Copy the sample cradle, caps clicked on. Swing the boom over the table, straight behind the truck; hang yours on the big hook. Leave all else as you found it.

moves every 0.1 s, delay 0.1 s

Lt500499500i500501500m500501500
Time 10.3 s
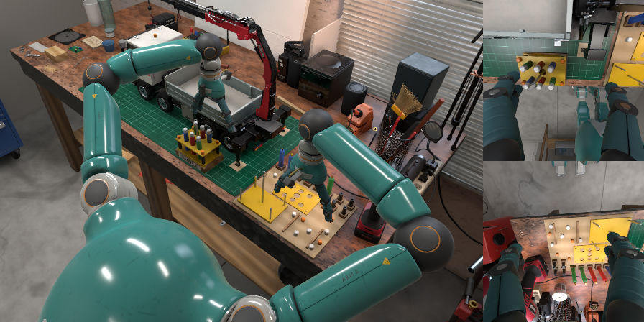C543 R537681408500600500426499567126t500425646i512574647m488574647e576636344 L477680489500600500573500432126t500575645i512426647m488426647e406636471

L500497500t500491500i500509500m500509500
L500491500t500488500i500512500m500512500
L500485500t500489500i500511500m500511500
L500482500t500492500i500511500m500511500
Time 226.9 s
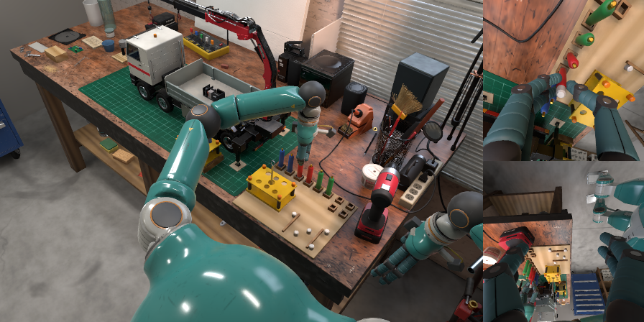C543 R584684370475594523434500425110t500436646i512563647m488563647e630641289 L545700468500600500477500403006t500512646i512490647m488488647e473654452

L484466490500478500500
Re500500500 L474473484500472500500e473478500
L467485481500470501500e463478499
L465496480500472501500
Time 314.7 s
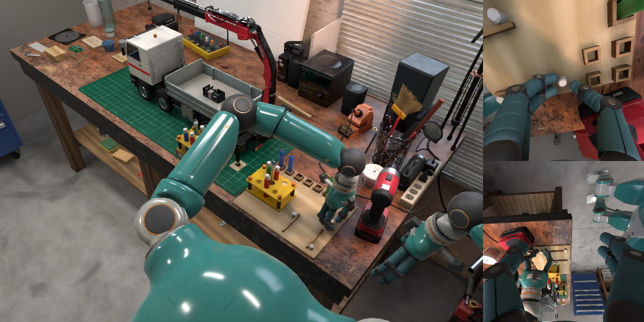C543 R584684370475594523434500425110t500436646i512563647m488563647e630641289 L566721422500600500587500550014t500516645i512485647m488485647e497639440

Lt500495500i500506500m500505500
Lt500498500i500503500m500505500
Lt500501500i500501499m500505500
Lm500506500
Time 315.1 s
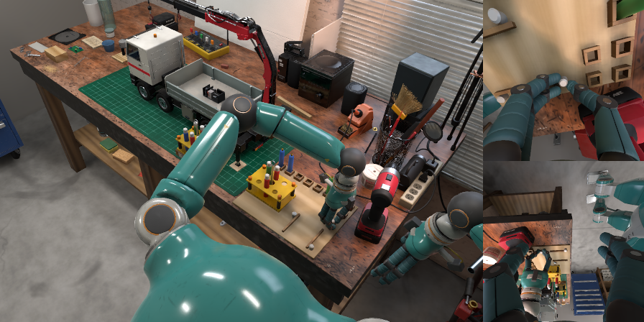C543 R584684370475594523434501425110t500436646i512563647m488563647e630641289 L566721422500600500587500550007t500513646i512488648m488491647e497639440

Lt500496499i500504499m500501499
Lt500494498i500505499m500501499
hold
L500497500i500505498
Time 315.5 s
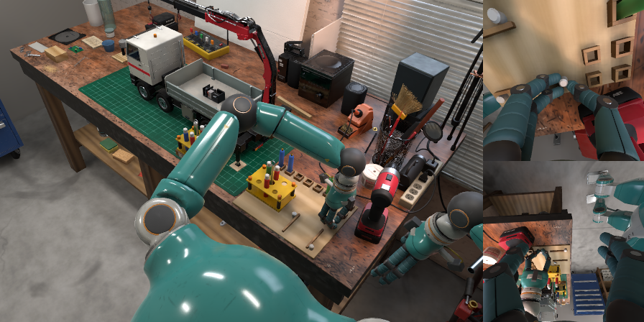C543 R584684370475594523434500425110t500436646i512563647m488563647e630641289 L566721422500600500587500550004t500512645i512488647m488494646e497639440

L500489500
L500478500i500506498
L500467500
L500458503500499501500
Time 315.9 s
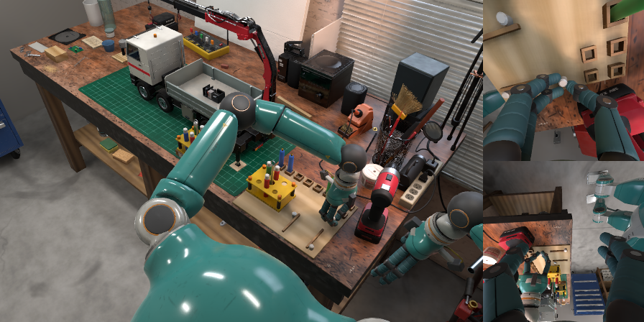C543 R584684370475594523434500425110t500436646i512563647m488563647e630641289 L566715422500600500586500550004t500512645i512488647m488494646e496635439

L501452508500498502500
L502453516500498501500
L503461528500498501500
L504473538500498502500
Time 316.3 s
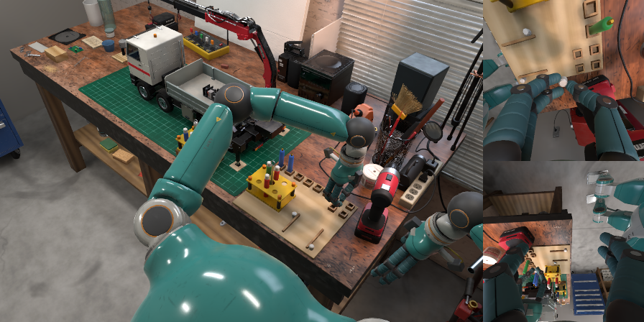C543 R584684370475594523434501425110t500436646i512563647m488563647e630641289 L566695427499600500585501552004t500512645i512488647m488494646e493629437

L505488542500498502500
L504499540500498501500
L503504533
L502505523501499500500
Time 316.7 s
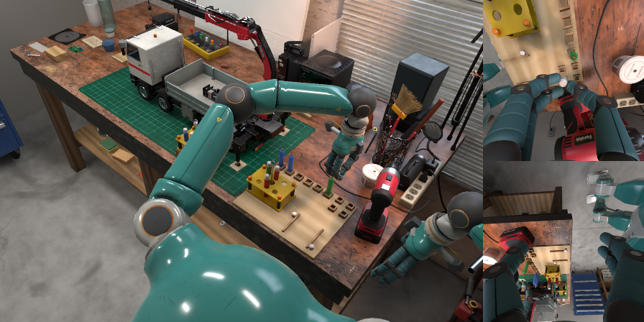C543 R584684370475594523434500425110t500436646i512563647m488563647e630641289 L567691444496600499583503555004t500512645i512488647m488494646e496632438

L501508512
L501508504e503500499
L501506501
L501503500
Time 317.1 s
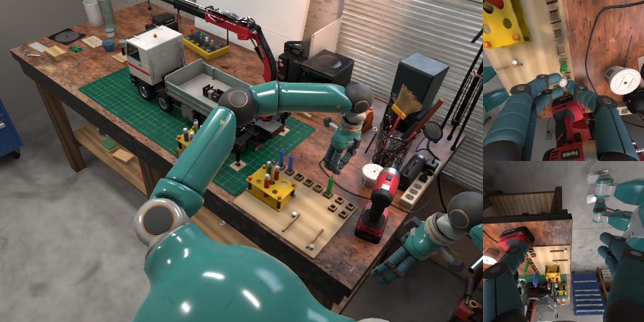C543 R584684370475594523434500425110t500436646i512563647m488563647e630642289 L568694449496600500583503555004t500512645i512488647m488494646e497633437

hold
L499501500
hold
L500501500
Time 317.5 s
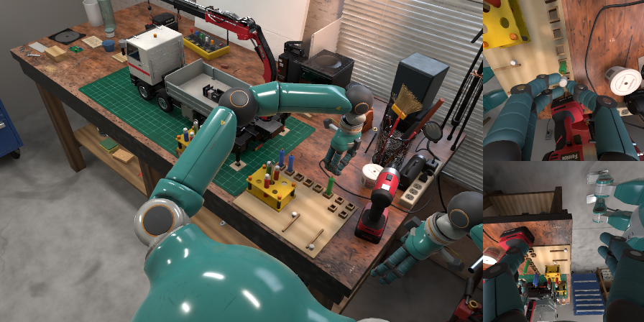C543 R584684370475594523434500425110t500436646i512563647m488563647e630642289 L568694449496600500583503555004t500512645i512488647m488494646e496633438

hold
hold
L499500500499500501500
L498501501498500502500
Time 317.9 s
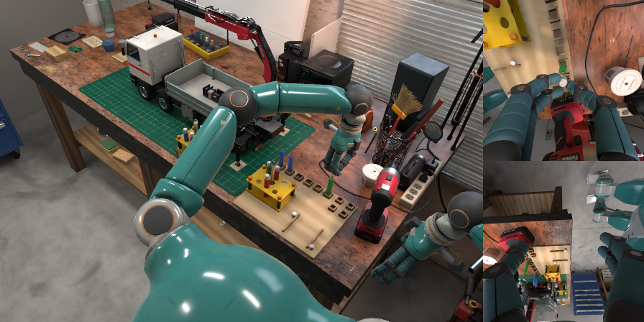C543 R584684370475594523434500425110t500436646i512563647m488563647e630642289 L568695449496600500583503555004t500512645i512488647m488494646e497633438

L497503501497500503500
L498504501
L499505501499500501500
L500505500
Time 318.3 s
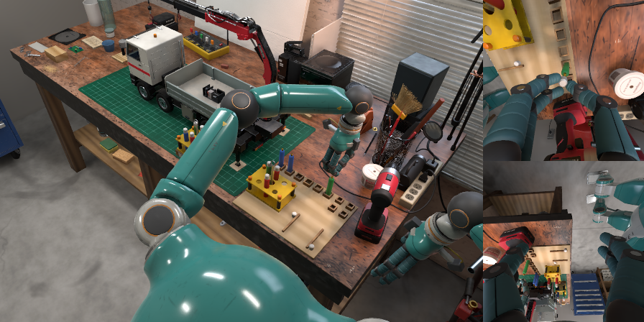C543 R584684370475594523434500425110t500436646i512563647m488563647e630642289 L567696449493600497583507555004t500512645i512488647m488494646e498635438

L500505500
L500505500
L500506500
L500505500
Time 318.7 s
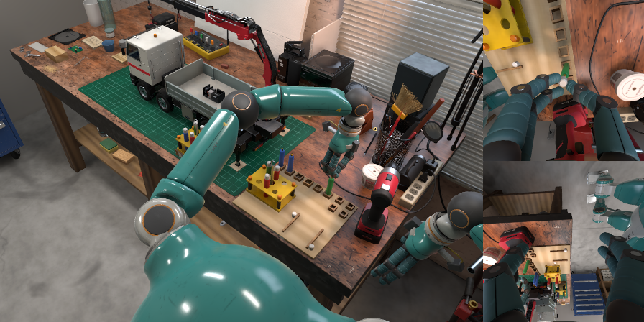C543 R584684370475594523434500425110t500436646i512563647m488563647e630642289 L567698449493600497583508555004t500512645i512488647m488494646e498636438

L500505500
L500505500
L500505501
L500503500
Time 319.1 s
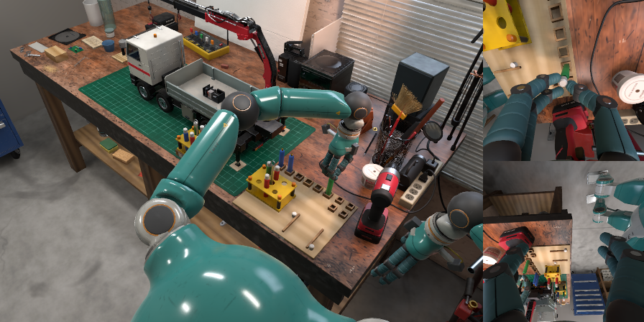C543 R584684370475594523434500425110t500436646i512563647m488563647e630642289 L567700449493600497583508555004t500512645i512488647m488494646e498637438

hold
L500500500
hold
Lt500497499i500505498
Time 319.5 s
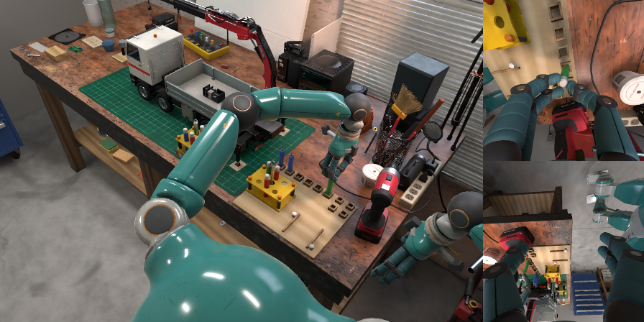C543 R584684370475594523434500425110t500436646i512563647m488563647e630642289 L567701450493600497583508555004t500512645i512488647m488494646e498637439

Lt500499500i500502499
Lt500501500i500499500
Lt500502500i500498500m500498500
Lt500503500i500497500m500496500
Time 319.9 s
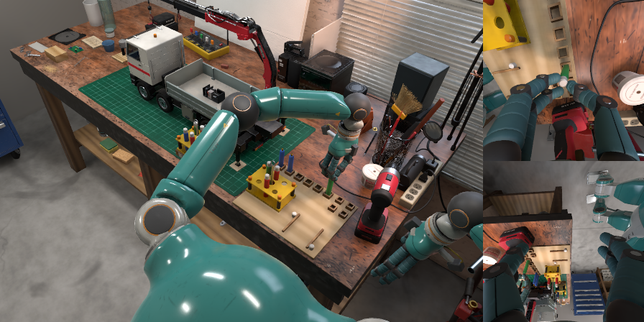C543 R584684370475594523434500425110t500436646i512563647m488563647e630642289 L567701450493600497583508555006t500513646i512487648m488494646e498637439

Lt500504500i500496500m500495500
Lt500506500i500495500m500491501
Lt500504500m500492501
Li500498499
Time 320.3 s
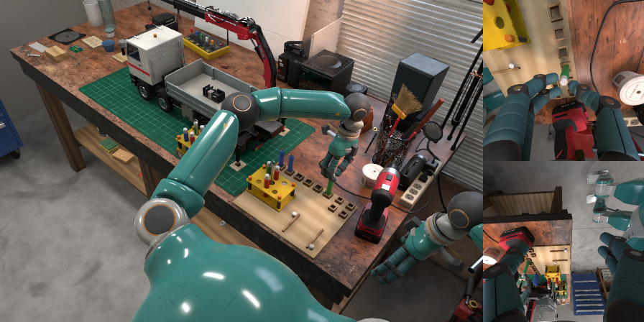C543 R584684370475594523434500425110t500436646i512563647m488563647e630642289 L567701450493600497583508555016t500518646i512483648m488487646e498637439

Lm500497500
Lm500498500
L500495500501500499500
L499488500502500497500
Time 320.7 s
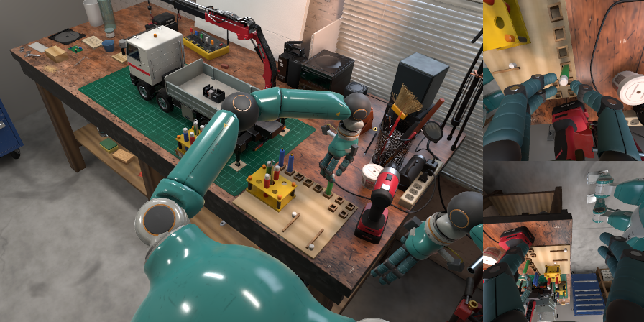C543 R584684370475594523434500425110t500436646i512563647m488563647e630642289 L567700450493600497583507555020t500519646i512482647m488482647e497637439

L494488498502500496500
L489493495502499495500
L488498495
L489501496
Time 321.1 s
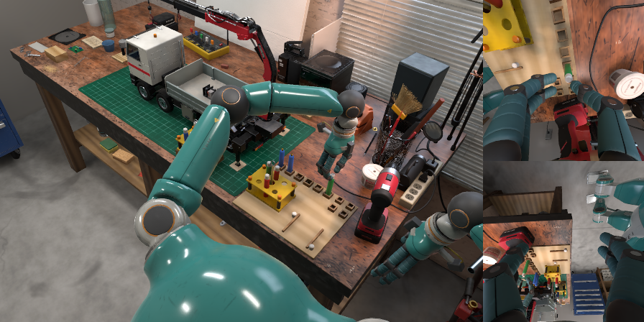C543 R584684370475594523434501425110t500436646i512563647m488563647e630642289 L563697448499600500583500556020t500519646i512482647m488482647e490633441

L494505498
L498507499
L500507500
L500508500
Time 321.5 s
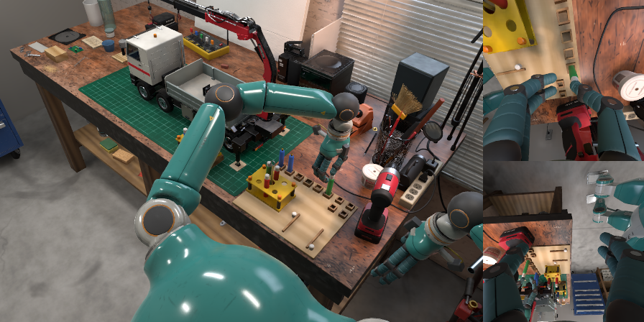C543 R584684370475594523434501425110t500436646i512563647m488563647e630642289 L562698447500600500583500556019t500518645i512482647m488482647e488633442

L499510500
L499511500
L499512501t500504502
L499512501t500505503
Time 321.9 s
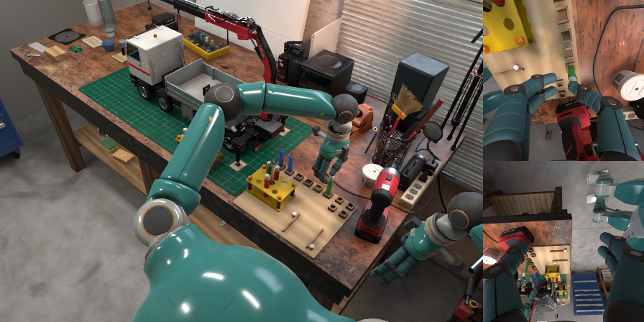C543 R584684370475594523434501425110t500436646i512563647m488563647e630642289 L562699447501600501583499556016t500515643i512482647m488482647e488633442

Lt500507504
Lt500508504
Lt500510504
Lt500510504
Lt500511505
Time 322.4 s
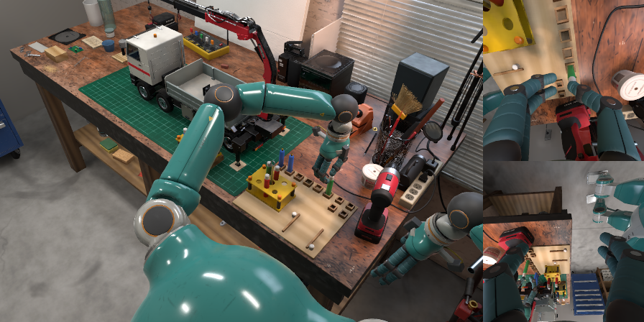C543 R584684370475594523434501425110t500436646i512563647m488563647e630642289 L562699447501600501583498556017t500516644i512482647m488482647e488633442

hold
L498509501t500510504
L498502501
L498496501t500508503
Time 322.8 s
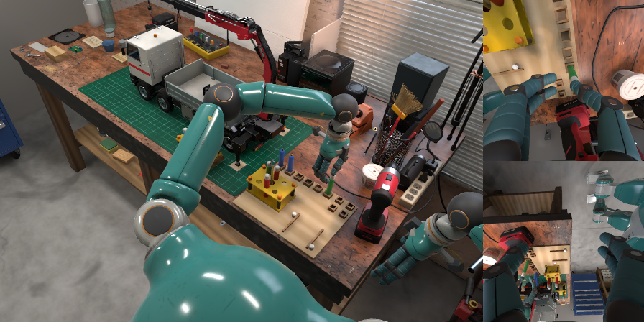C543 R584684370475594523434501425110t500436646i512563647m488563647e630642289 L562698447501600501583498556022t500521646i512482647m488482647e488633442

L499493500t500505502
L502493501t500501500
L505496503t500494498
L508499505500500500500t500493497
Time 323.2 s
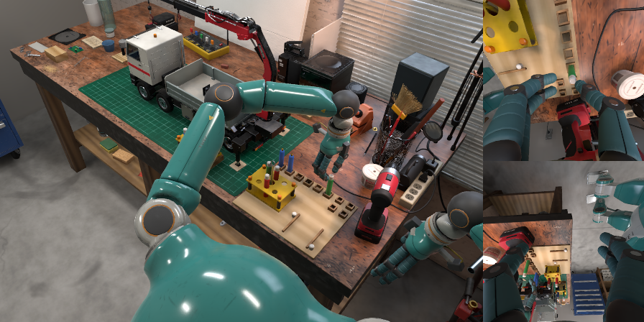C543 R584684370475594523434501425110t500436646i512563647m488563647e630642289 L562696448500600500583500556028t500526648i512482647m488482647e489633441

L510500506t500494498
L509500506
L506500504
L504500502
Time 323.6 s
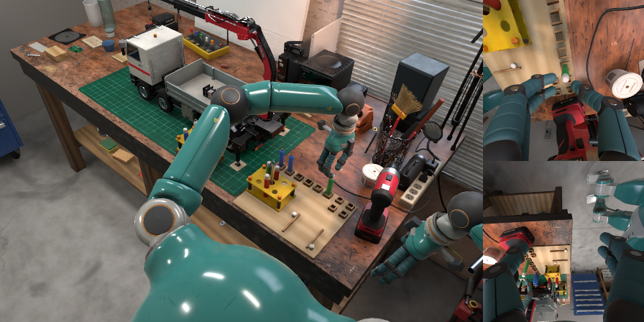C543 R584684370475594523434501425110t500436646i512563647m488563647e630642289 L566696450500600500583500556021t500520646i512482647m488482647e493634440

hold
hold
hold
hold
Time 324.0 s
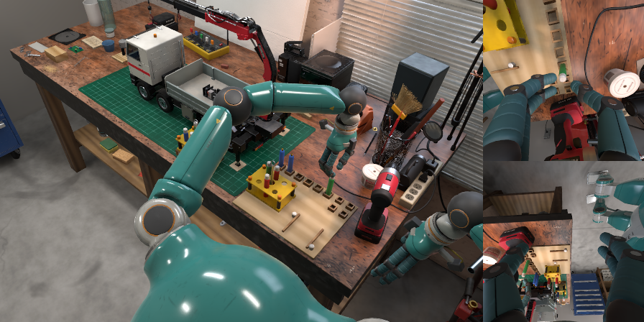C543 R584684370475594523434501425110t500436646i512563647m488563647e630642289 L567696451500600500583500556021t500520646i512482647m488482647e493634440

hold
hold
L500508502
L500516502
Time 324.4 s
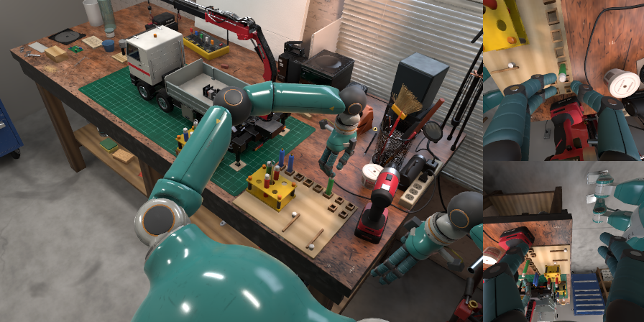C543 R584684370475594523434500425110t500436646i512563647m488563647e630642289 L567696451500600500583500556021t500520646i512482647m488482647e493635440

L501522502
L501522501
L500517500
L500511500
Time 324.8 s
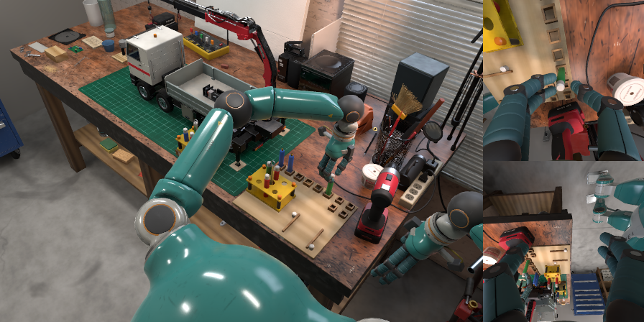C543 R584684370475594523434500425110t500436646i512563647m488563647e630642289 L567705451499600500583500556021t500520646i512482647m488482647e494639441

hold
hold
Lt500495500i500504500m500505500
Lt500494500i500505500m500506500
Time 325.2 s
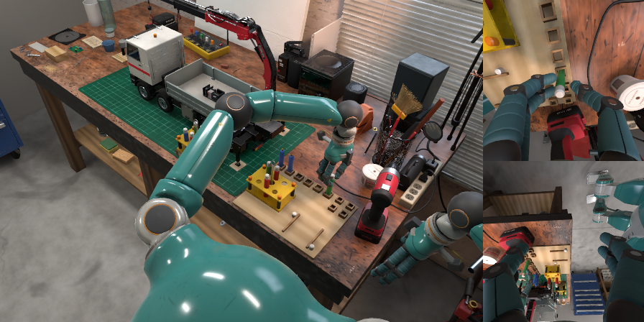C543 R584684370475594523434500425110t500436646i512563647m488563647e630642289 L567707451499600500583500556021t500519646i512482647m488482647e494639442

L500500500t500494500i500505500
Lt500494500i500505500m500506500
Lt500494500i500505500m500506500
Lt500499500i500505500m500501500
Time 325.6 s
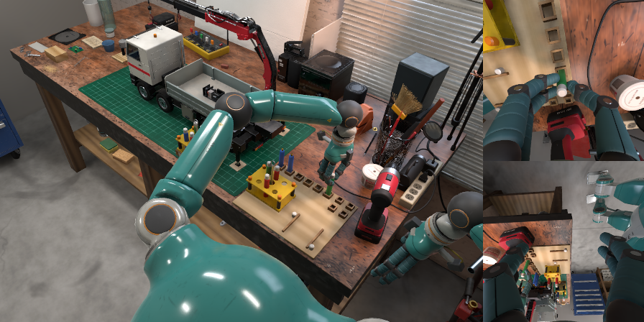C543 R584684370475594523434500425110t500436646i512563647m488563647e630642289 L567707451500600500583500556008t500513646i512487647m488488647e494639442

Lt500497499i500501500m500503499
Lt500494497i500503498m500505497
L500499500i500502499m500505498
L500492500t500495498i500502499
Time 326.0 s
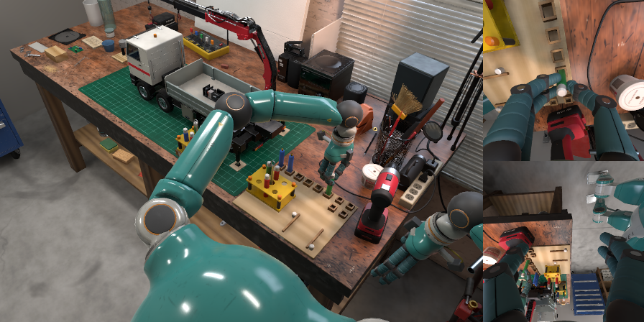C543 R584684370475594523434500425110t500436646i512563647m488563647e630642289 L567707451500600500583500556006t500512646i512489647m488489647e494639442

L500483500
L497472499500498500500e497483495
L493464498500496500500
L481462496500493500500
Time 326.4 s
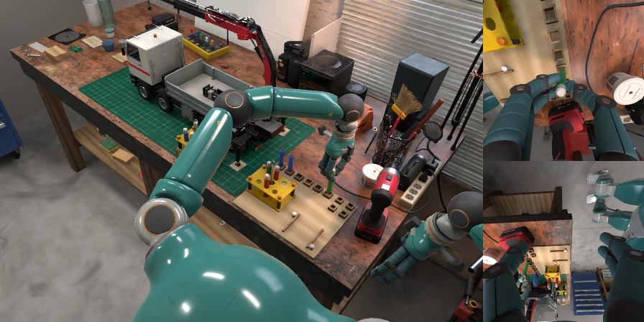C543 R584684370475594523434500425110t500436646i512563647m488563647e630641289 L566698451500600500582500558006t500512646i512488647m488488647e492633440

L468467494500491500500
L457477493500490500500
L452488492500490500500
L450496491499490501500t500495498i500503498
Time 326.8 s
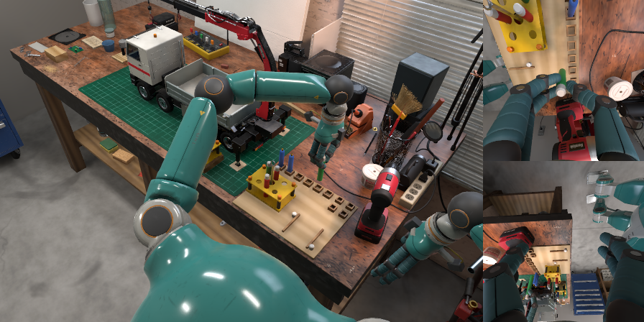C543 R584684370475594523434500425110t500436646i512563647m488563647e630641289 L552685448500600501573499568006t500512646i512488647m488488647e474625442

L451501490499491501500m500505498
L455504491499491501500
L460506493500492501500i500503499
L469510495500494501500
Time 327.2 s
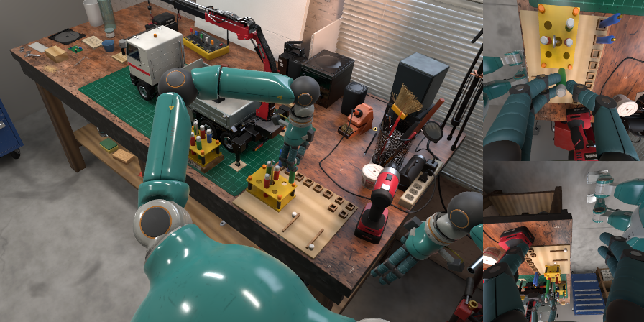C543 R584684370475594523434500425110t500436646i512563647m488563647e630641289 L532686444500600500563500577006t500512646i512488646m488489647e455624444

L479513496499495501500
L489512498
L497509499e497500500
L500507500500500500500
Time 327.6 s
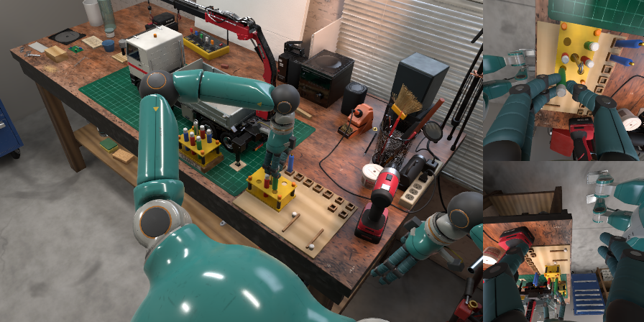C543 R584684370475594523434500425110t500436646i512563647m488563647e630641289 L524690443499600500559501581006t500512646i512488646m488489647e450626444

L500504500
L500503500
hold
hold
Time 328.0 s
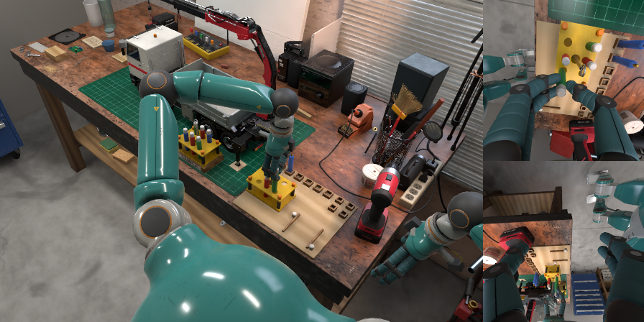C543 R584684370475594523434500425110t500436646i512563647m488563647e630641289 L524692443500600500559500581006t500512646i512488646m488489647e450626444

hold
L500501501
L501502501501500499500
L502503501
L501505500501500499500
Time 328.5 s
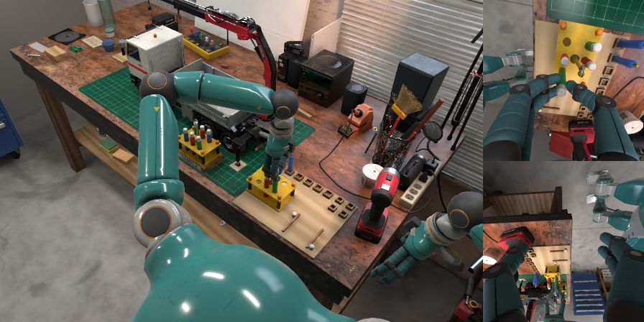C543 R584684370475594523434500425110t500436646i512563647m488563647e630641289 L524693443500600501559499581006t500512646i512488646m488489647e450626444

L501506500
L500506500
L500504500
hold
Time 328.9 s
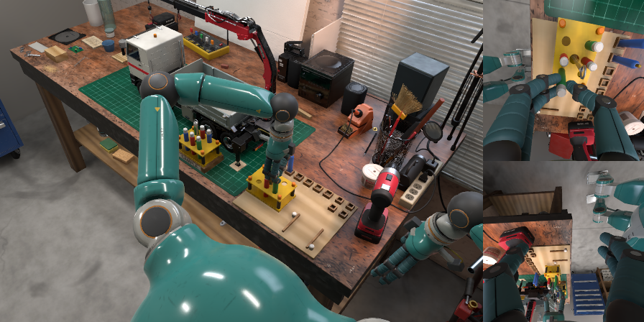C543 R584684370475594523434500425110t500436646i512563647m488563647e630641289 L524695443501600501559498581006t500512646i512488646m488489647e450627445

L500500500
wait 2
L500506500
L500512500
L500516500
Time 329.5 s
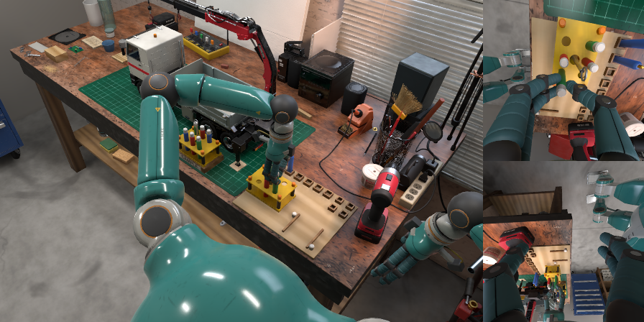C543 R584684370475594523434500425110t500436646i512563647m488563647e630641289 L524698443501600501559498581006t500512646i512488646m488489647e450628445

L500517500
L500515500
L500510500t500496499i500502500m500504499
L500505500t500499500i500501500m500501500
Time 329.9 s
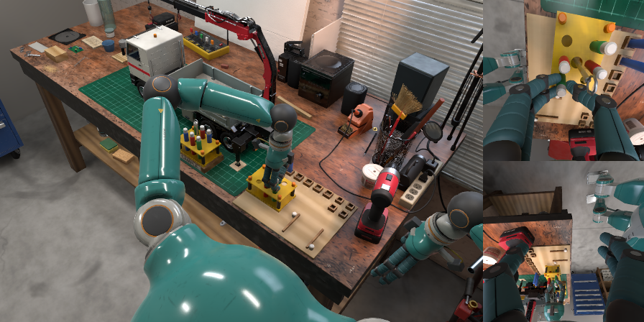C543 R584684370475594523434500425110t500436646i512563647m488563647e630641289 L524704443501600501559498581006t500512646i512488646m488488647e451630446

L500502500t500501500i500499500m500499500
Lt500502500i500498500m500498500
Lt500503500i500496500m500497500
Lt500504500i500496500m500496500
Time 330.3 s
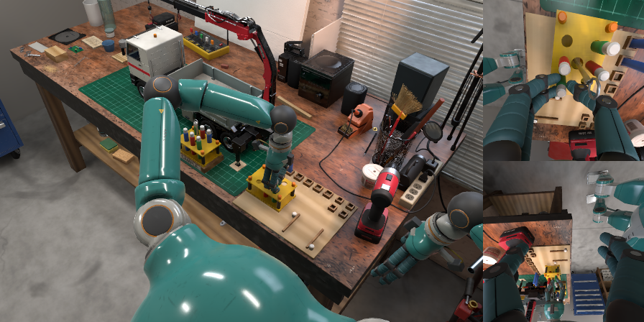C543 R584684370475594523434500425110t500436646i512563647m488563647e630641289 L524704443501600501559498581010t500514646i512486647m488486647e451631446

hold
Li500499500
Lt500501499m500499499
Lm500500499
L500498500
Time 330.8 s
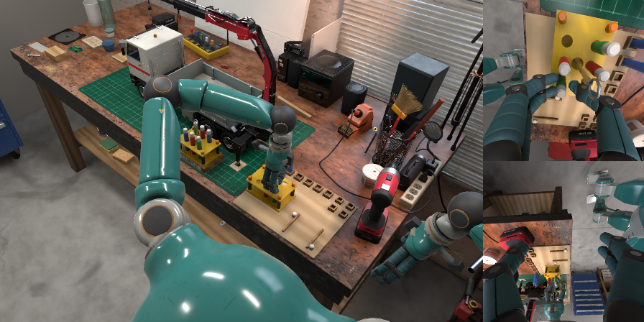C543 R584684370475594523434500425110t500436646i512563647m488563647e630641289 L524704443501600501559498581016t500517645i512484647m488484647e451631447

L500491500
L501483499
L505474495500498500500e504487494
L512468490500496500500t500501500i500499500m500499500e510483492
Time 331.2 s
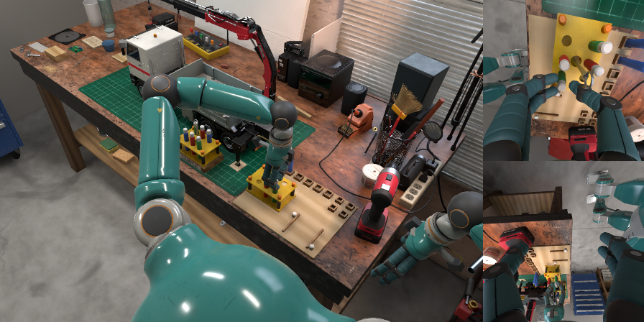C543 R584684370475594523434500425110t500436646i512563647m488563647e630641289 L525698442501600501558498581016t500517645i512484647m488484646e451628445

L522473481500495501500e523484493
L531483472500494501500e534486493
L535492465500494501500e540488492
L533498461500494500500e539490490
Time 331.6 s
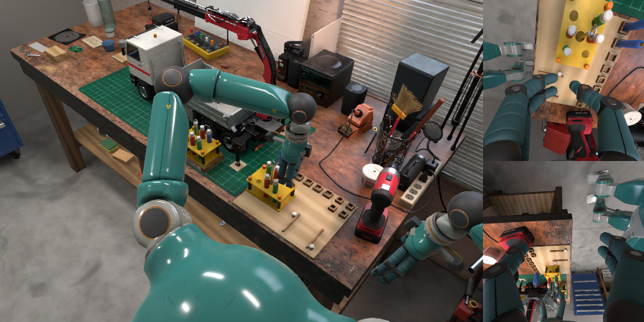C543 R584684370475594523434500425110t500436646i512563647m488563647e630641289 L537689431500600501551499586018t500518645i512483647m488483646e464621442

L527501458500494500500e535490488
L521502455500494500500
L516509455500494500500
L512519459499494500500
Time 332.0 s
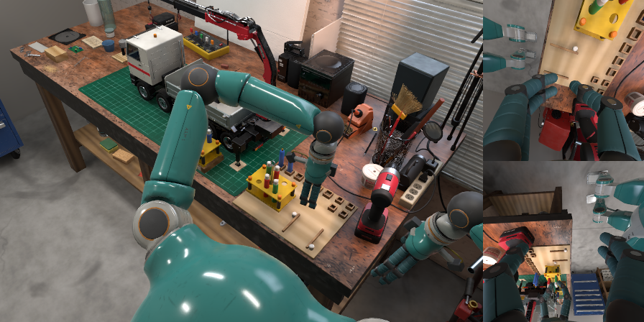C543 R584684370475594523434500425110t500436646i512563647m488563647e630642289 L547691412499600501543499590018t500518645i512483647m488483646e479618436

L508532470499494500500
L504540482499494500500
L502540491499495499500
L501535496500497499500e512510501
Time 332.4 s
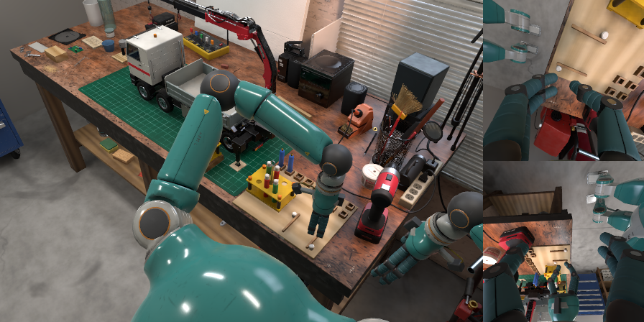C543 R584684370475594523434500425110t500436646i512563647m488563647e630642289 L550706403499600500536500593018t500518645i512483647m488483646e488622435

L500527498
L500519499
L500512500
L500507501
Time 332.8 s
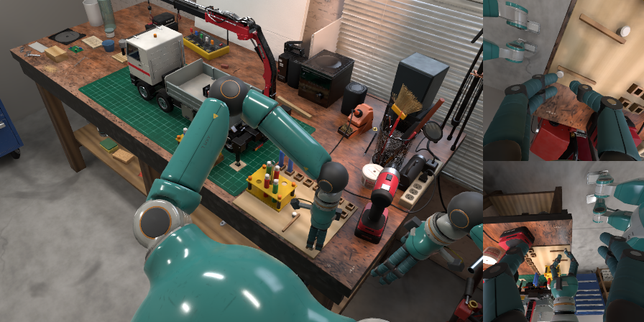C543 R584684370475594523434500425110t500436646i512563647m488563647e630641289 L550715402500600500535500594018t500518645i512483647m488483646e492625436

hold
L500501500
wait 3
L500501498
L500502496
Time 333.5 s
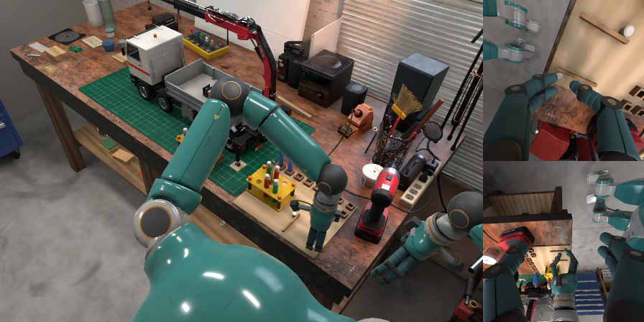C543 R584684370475594523434500425110t500436646i512563647m488563647e630641289 L550716402500600500535500594018t500518645i512483647m488483646e492625436

L499503495
L499504497
L500505499
L500506500
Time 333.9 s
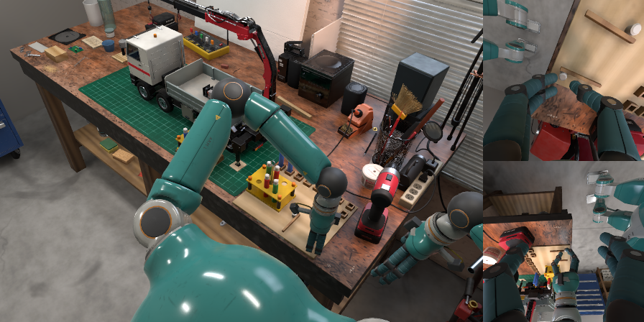C543 R584684370475594523434500425110t500436646i512563647m488563647e630641289 L550717401500600500535500594018t500518645i512483647m488483646e493626435

L500506500
L500506500
L500506500
L500506500
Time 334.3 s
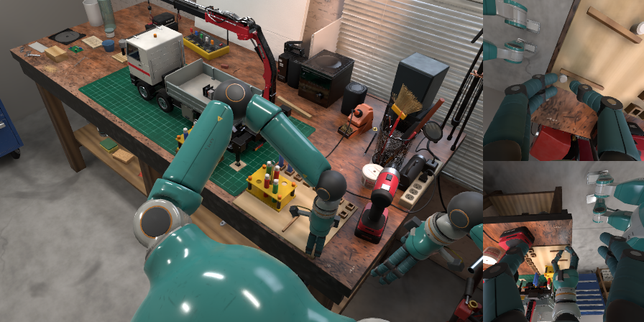C543 R584684370475594523434500425110t500436646i512563647m488563647e630641289 L550720400500600500535500594018t500518645i512483647m488483646e494627436

L500505500
L500504500
L500500500
hold
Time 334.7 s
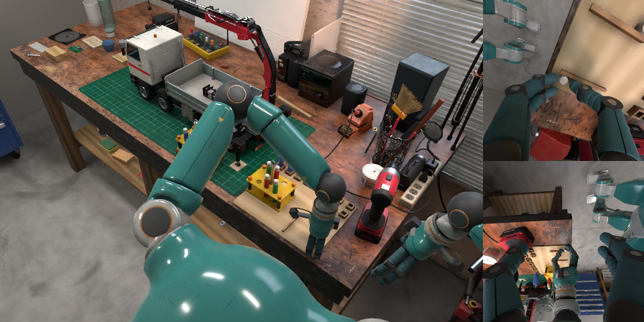C543 R584684370475594523434501425110t500436646i512563647m488563647e630641289 L550721400500600500535500594018t500518645i512483646m488483646e495628436

L500500501t500500501
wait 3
Lt500495500i500505500m500504500
Lt500494500
Li500505500m500504500
